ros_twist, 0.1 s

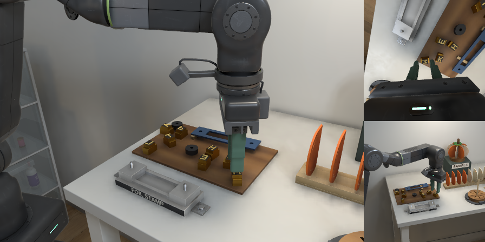R 633 14 855, 0 0 -100, -26 97 0, 29. Camera 688 -443 1144, -27 86 -43, 96 28 -4

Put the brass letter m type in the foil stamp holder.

twist: {linear: {x: -0.003, y: 0.011, z: -0.067}, angular: {x: 0.00, y: 0.00, z: 0.00}}
gripper: {position: 0.029}
